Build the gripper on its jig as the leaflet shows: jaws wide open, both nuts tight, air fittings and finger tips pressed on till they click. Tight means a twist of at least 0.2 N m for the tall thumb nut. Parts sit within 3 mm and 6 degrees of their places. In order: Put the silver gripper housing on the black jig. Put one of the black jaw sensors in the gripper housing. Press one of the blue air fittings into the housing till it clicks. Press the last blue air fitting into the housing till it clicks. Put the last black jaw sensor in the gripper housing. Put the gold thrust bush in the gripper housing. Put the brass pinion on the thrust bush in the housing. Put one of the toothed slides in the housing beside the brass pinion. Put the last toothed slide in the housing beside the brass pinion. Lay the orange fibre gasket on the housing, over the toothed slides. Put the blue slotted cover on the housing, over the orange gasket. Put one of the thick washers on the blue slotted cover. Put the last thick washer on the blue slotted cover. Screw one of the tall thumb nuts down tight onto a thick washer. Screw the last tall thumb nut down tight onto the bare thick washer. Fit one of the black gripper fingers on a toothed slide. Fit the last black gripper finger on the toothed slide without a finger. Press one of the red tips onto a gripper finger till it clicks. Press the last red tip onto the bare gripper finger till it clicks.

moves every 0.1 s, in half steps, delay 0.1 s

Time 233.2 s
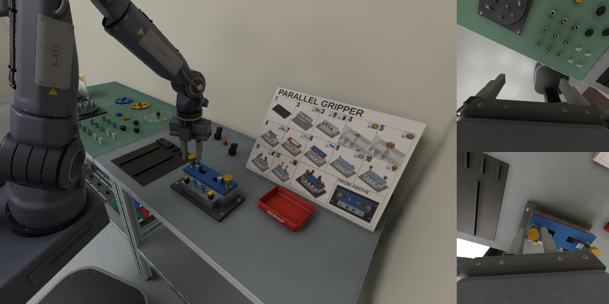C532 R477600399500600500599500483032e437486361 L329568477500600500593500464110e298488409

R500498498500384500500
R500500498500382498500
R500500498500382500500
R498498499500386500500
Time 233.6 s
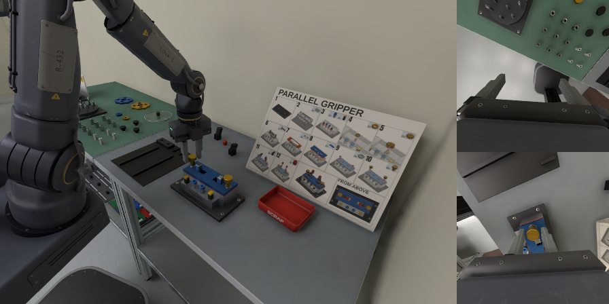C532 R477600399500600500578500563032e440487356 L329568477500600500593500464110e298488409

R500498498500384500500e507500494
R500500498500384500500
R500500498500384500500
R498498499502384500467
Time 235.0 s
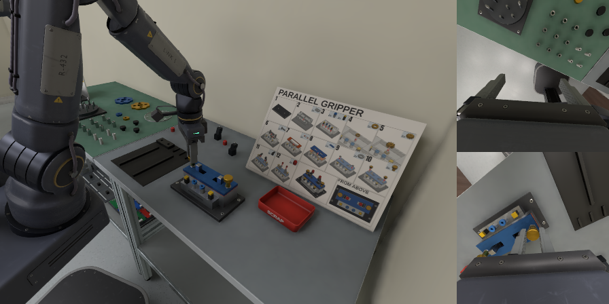C532 R477600399500600500468500595024e444488352 L329568477500600500593500464110e298488409

R500500498500612500500e487496514
R500500498500612500500
R500500498500614500500
R500500498500616500500
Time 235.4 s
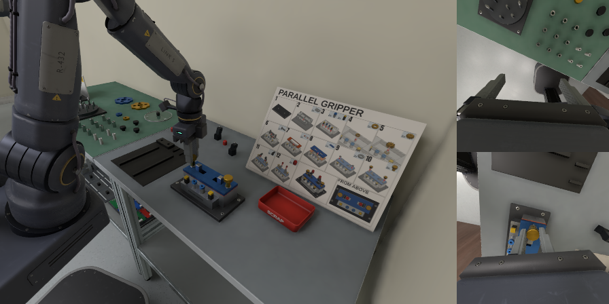C532 R477600399500600500548500588024e441487355 L329568478500600500593500464110e298488409

R499500496500616500500
R499500496500614500500
R497498497500616500500e481496523
R497498497500616500500
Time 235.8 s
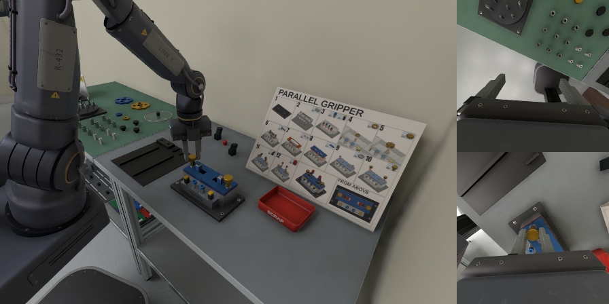C532 R477600399500600500597500524024e439487357 L329568478500600500593500464110e298488409

R497498497500614500500
R497498497500612500500
R497498497500614500500e472500536
R497498497500614502500
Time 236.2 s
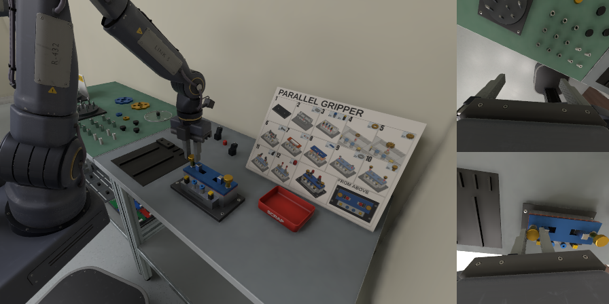C532 R477600399500600500582500443024e435486362 L329568478500600500593500464110e298488409

R495498497500614502500
R495498497500614500500e462508548
R495498497500614502500
R495498497500614502500
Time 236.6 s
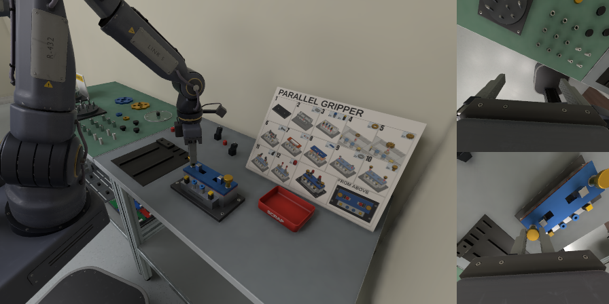C532 R477600399500600500513500401024e428487371 L329568477500600500593500464110e298488409

R495498497500616500500
R496498499500614500500
R496498499500614502500e458530566
R496498499500612502500
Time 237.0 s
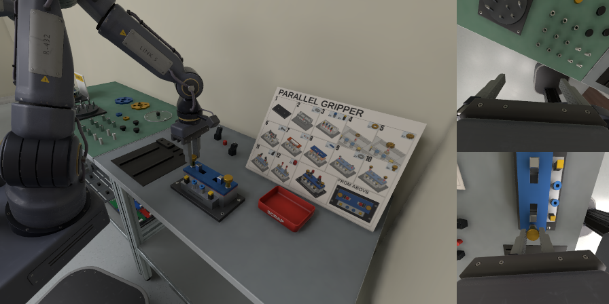C532 R477600399500600500435500424024e420490383 L329568477500600500593500464110e298488408

R496498499500616500500
R496498499500614500500
R498498499500612500500
R498498499500614502500
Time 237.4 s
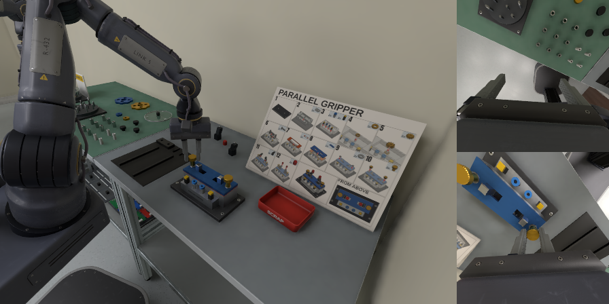C532 R477600399500600501400500497024e412497395 L329568477500600500593500464110e298488408

R498498499500614502500
R498498499498616500500
R498498499498614500500
R498498499500614502500
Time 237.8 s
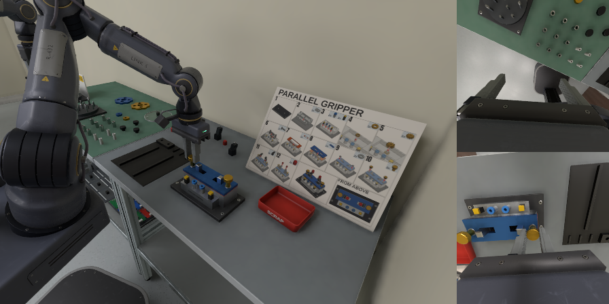C532 R477600399500600500430500572024e407507406 L329568477500600500593500464110e298488408

R498498499500606500500
R498498499500568500500e492536527
R500498498500526500500
hold
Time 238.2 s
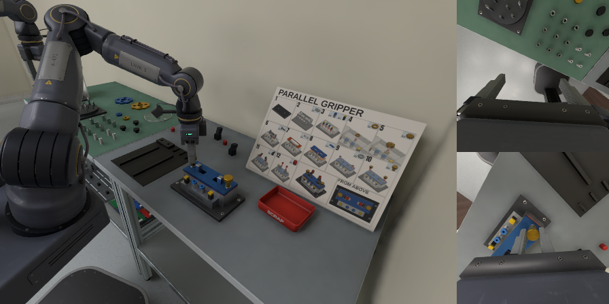C532 R477600399500600500494500600024e404516414 L329568478500600500593500464110e298488408

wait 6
R500496498500500500510
R500496498500500500509
hold
hold
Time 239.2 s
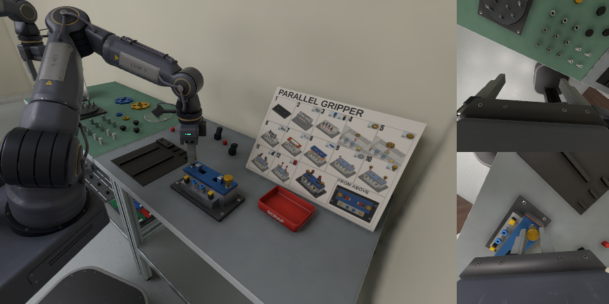C532 R477600399500600500495500600024e404517414 L329568478500600500593500464110e298488409

hold
hold
R501500498500474500500
R501502498500426500500
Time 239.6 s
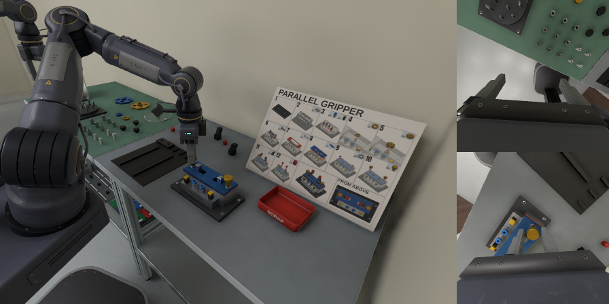C532 R477600399500600500494500600033e404517414 L329568478500600500593500464110e298488409

R500502498500390500500
R500500498500380500500
R500500498500378500500
R500498498500378500500e522454454
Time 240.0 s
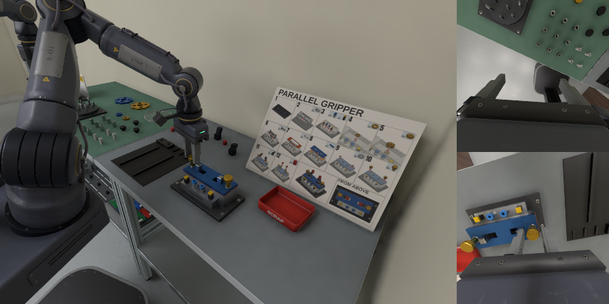C532 R477601399500600500425500567033e407508407 L329568477500600500593500464110e298488409

R500498498500380500500
R500498498500380500500
R500500498500378500500
R500500498500382500500
